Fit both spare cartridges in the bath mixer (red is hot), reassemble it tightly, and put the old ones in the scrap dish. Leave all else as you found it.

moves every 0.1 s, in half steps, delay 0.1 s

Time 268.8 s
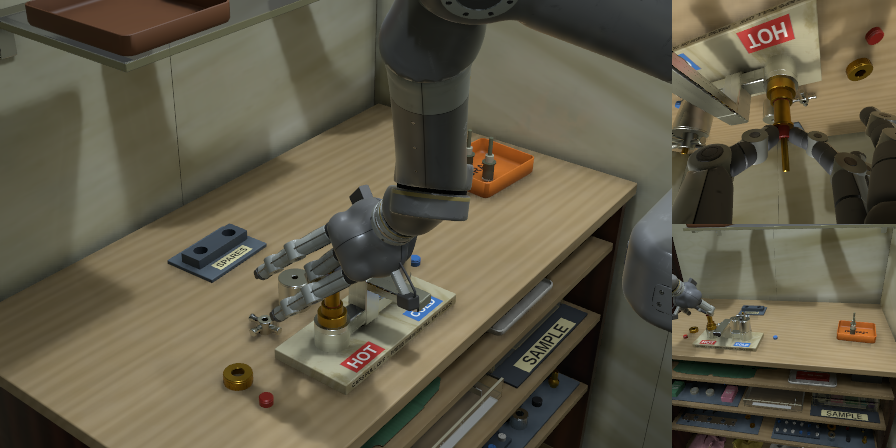C530 R502678523461576552416493447008t500483674i530595676m500515677r470595676e529543433

R502514500
R500516500
R500516500
R502516500
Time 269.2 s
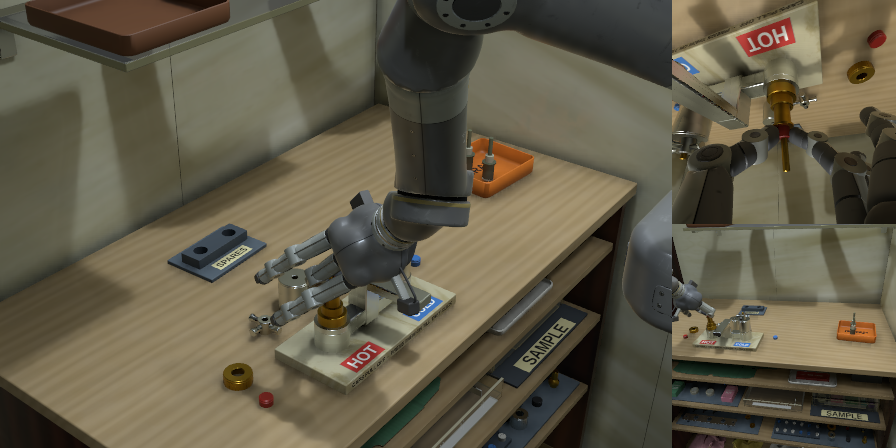C530 R502680523461576552416493447008t500483674i530595676m500515677r470595676e528545433

R500516500
R500518500
R500518500
R502518500
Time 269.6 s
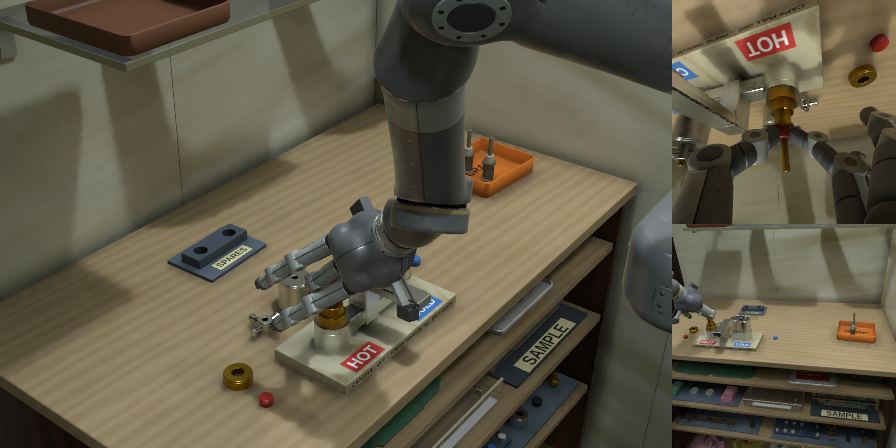C530 R502682523461576552416493447008t500483674i530595676m500515677r470595676e527547433

R502516500
R500516500
R500518502
R500518502
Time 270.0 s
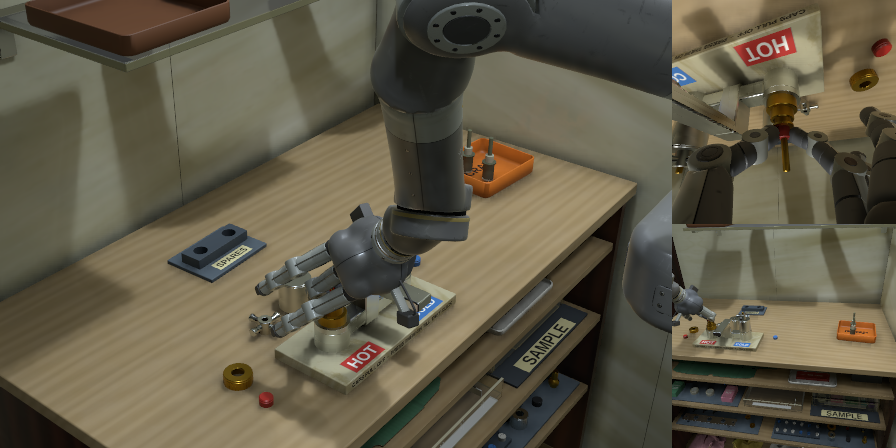C530 R502685523461576552416493447008t500483674i530595676m500515677r470595676e526550433

R500516500
R500516500
R502518500
R500522500
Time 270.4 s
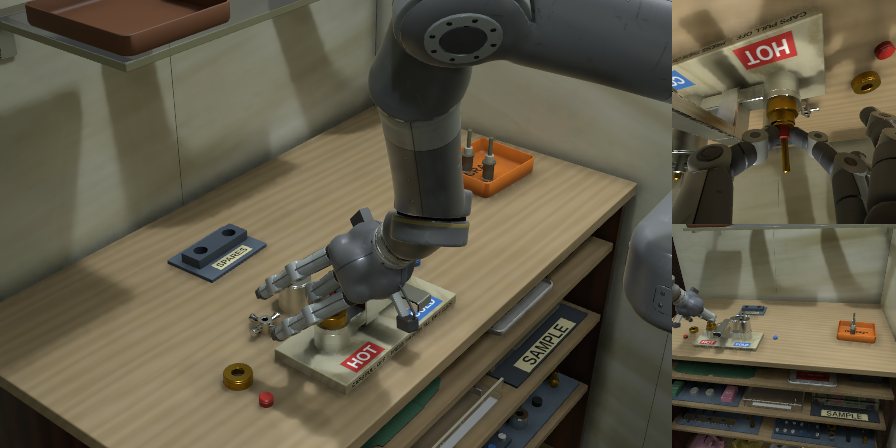C530 R502686523460576552416492447008t500483674i530595676m500515677r470595676e525551433

R500522500
hold
hold
R500510498t500516493m500473487
R500500498t500499500m500499500
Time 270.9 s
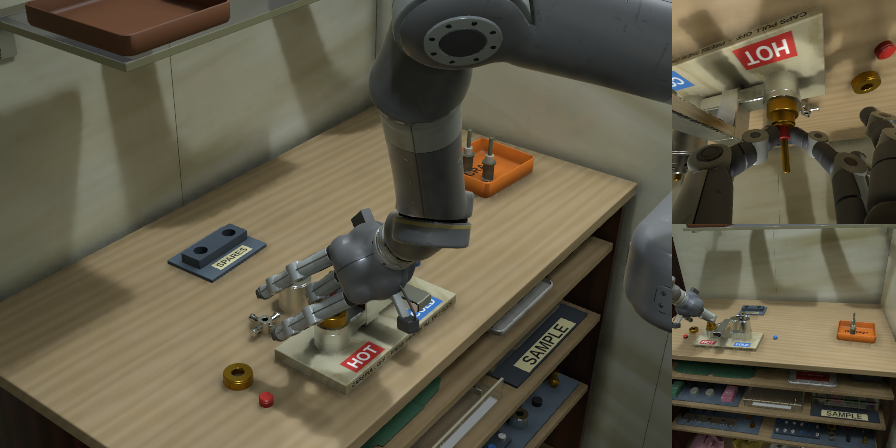C530 R502686523460575552416492447008t500484673i530595676m500515677r470595676e525551433

R500498500t500499500m500501500
R500498500t500498500m500502500
R500482500
R500462500
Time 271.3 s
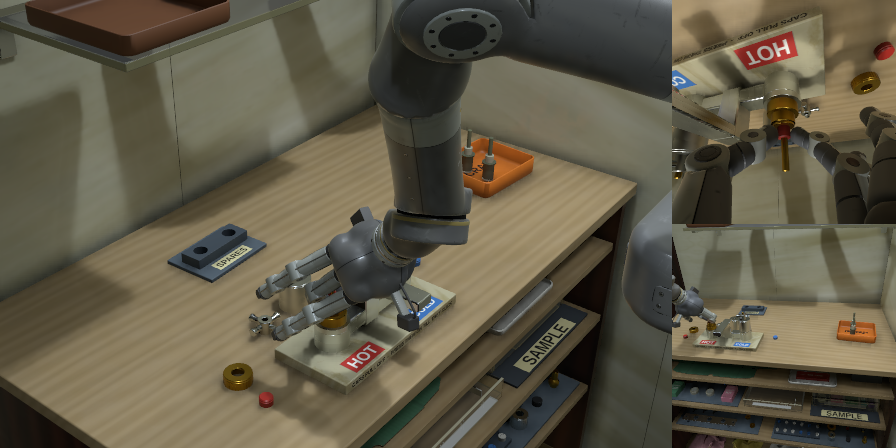C530 R502685523461576552416493447013t500481674i530595676m500518678r470595676e526550433

R500436500
R496420499496502499500t500495501i500513493m500506500r500513493
R476434489488506498500t500485502i500517491m500515501r500520489
R455462482481510495500t500484502i500517490m500516501r500520488
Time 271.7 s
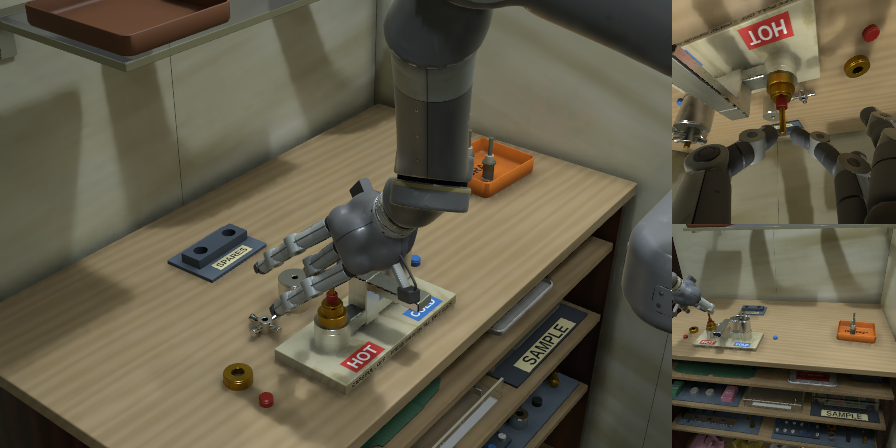C530 R502673523461577551415492447015t500480674i530597675m500519677r470598675e532536434

R440494476474512490500i500515490r500516489
R434518473470514488500i500513490r500511492
R434528475470516488500i500510492r500507494
R438536478470516488500t500498500r500503497
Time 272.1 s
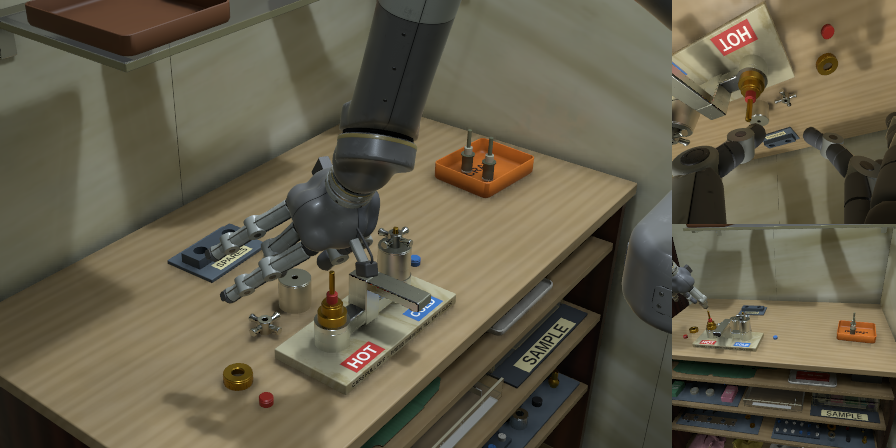C530 R489671517472588538410489458046t500465676i530620661m500534678r470623659e537524454

R443540480470516488500r500503498
R443552480468518486500r500505496e482544604
R442570478463522483500i500501499r500503497e470574601
R449580479463522483500r500501499
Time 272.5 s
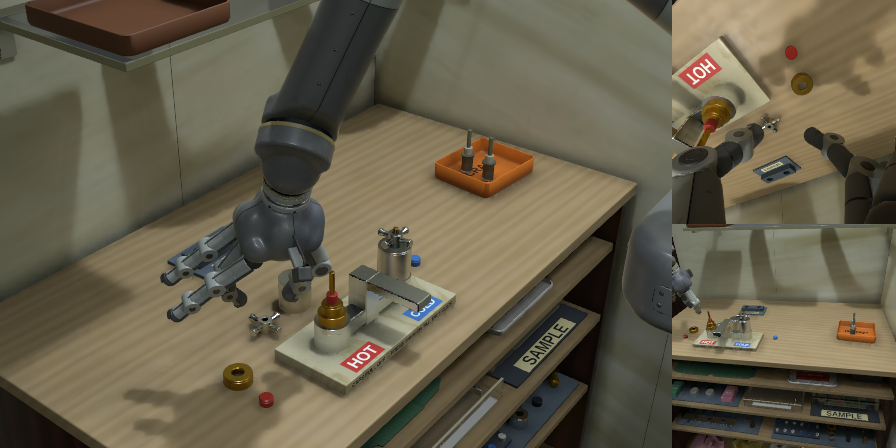C530 R478679512484596523405491471048t500464676i530624658m500534678r470624658e534529470

R462580487470520486500r500501499
R479566493478514489500
R493546495487508494500
R498526498493504497500
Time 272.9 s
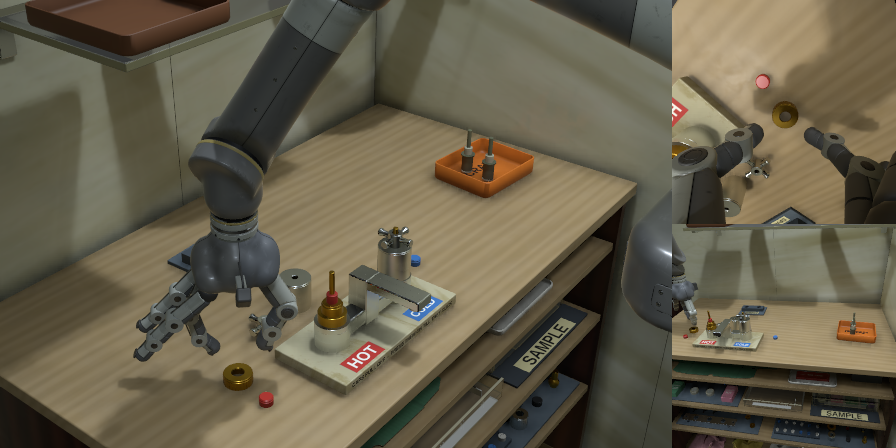C530 R469695509499600503401499487048t500463676i530625657m500534678r470623658e528549485

R502512500
hold
hold
hold
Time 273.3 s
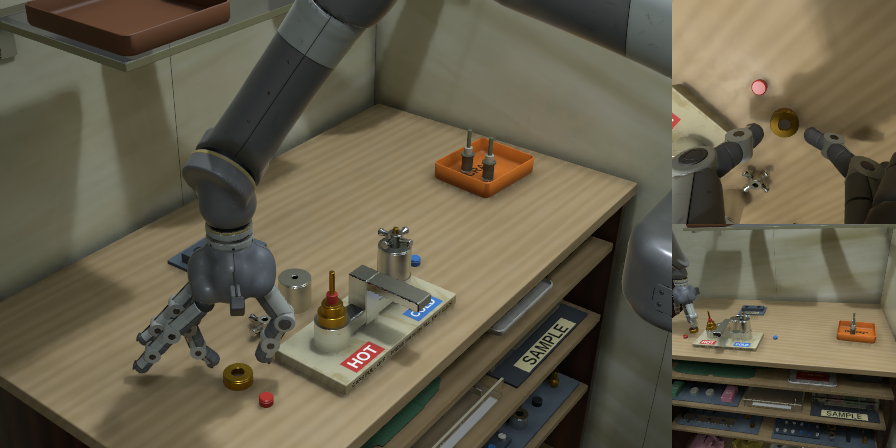C530 R469699508500600500401500488048t500463676i530625657m500534678r470623658e527552487

R498512500
R498526500
R500532500
R500530500
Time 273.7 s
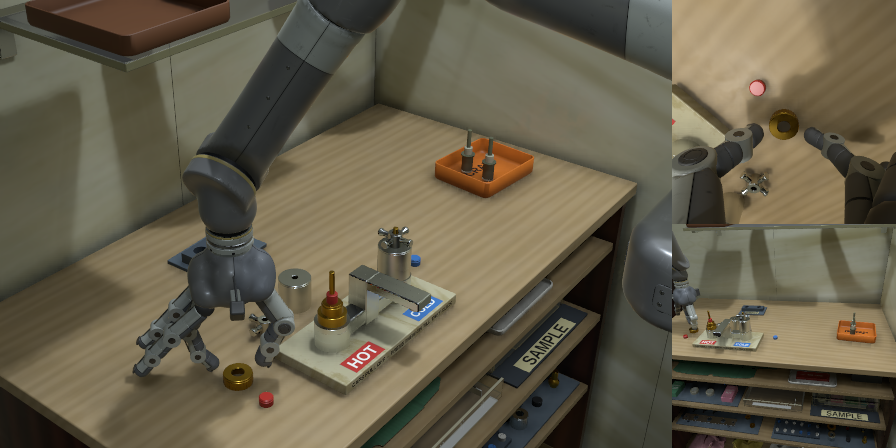C530 R469703508500600500401500488048t500463676i530625657m500534678r470623658e526556488

R500522500
R500512500t500504500m500495500r500501499
R500504500t500505500m500494500
R502504500t500505500
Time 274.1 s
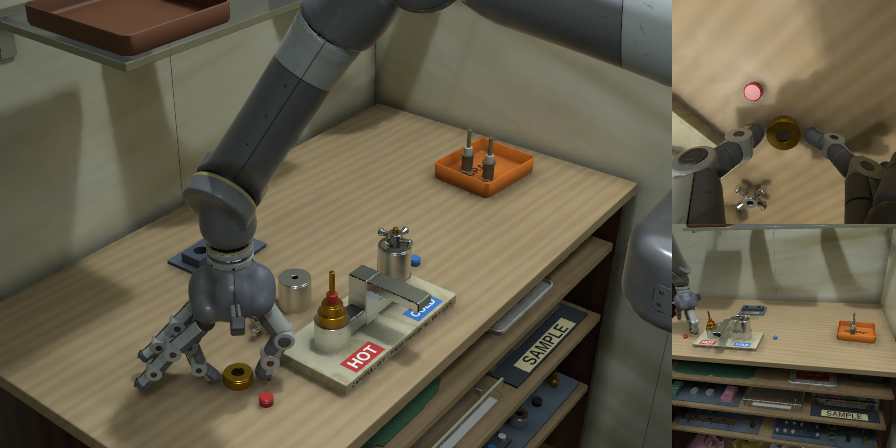C530 R469706508500600500401500488046t500464676i530625657m500534678r470623658e525559488

Rt500505500m500495500
Rt500503499i500500501m500494498
Rt500514496i500495504m500477492r500499501
Rt500525491i500493506m500462483r500496504
